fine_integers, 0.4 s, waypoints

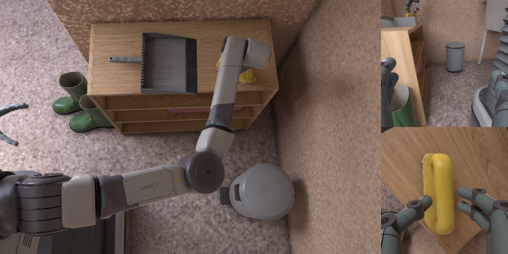R 596 -748 709, 36 5 -93, 81 -50 29, 34, tips 0 -26 145, 12 25 147, -12 25 147. L 432 90 589, -15 -99 -7, -99 15 -8, 126, tips 0 75 145, 12 -74 147, -12 -74 147. Camera 88 -535 1676, 27 -3 -96, -4 -100 2
59572,-74818,70902,25500,14851,5144,3408,0,-2568,14502,1152,2550,14657,-1152,2550,14657,43163,8971,58908,11030,-13804,11260,12610,0,7515,14544,1152,-7410,14652,-1151,-7410,14652

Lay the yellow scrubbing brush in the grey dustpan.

59725,-74830,70319,25476,14817,5135,3567,0,-2677,14524,1151,2565,14640,-1151,2565,14640,43155,8979,58893,11024,-13802,11263,12610,0,7516,14543,1152,-7411,14652,-1151,-7410,14652
